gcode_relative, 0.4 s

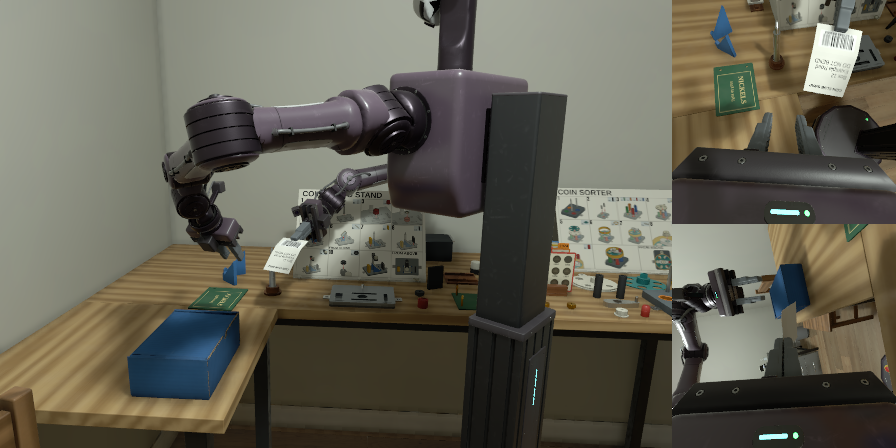R 441 94 991, -26 90 -34, 10 -33 -94, 0. L 454 285 985, 25 -62 -74, -93 -37 0, 30. Base. Camera -475 909 1304, 67 -71 -22, -72 -69 1

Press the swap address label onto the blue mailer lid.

T1 G91 G1 X-0.4 Y1.5 Z0.0 A-0.1 B0.0 C0.0 S0.1
T2 G91 G1 X-0.4 Y1.6 Z-0.3 A-0.2 B0.0 C0.0 S30.1
M100 (base) -9.6 76.2 13.1
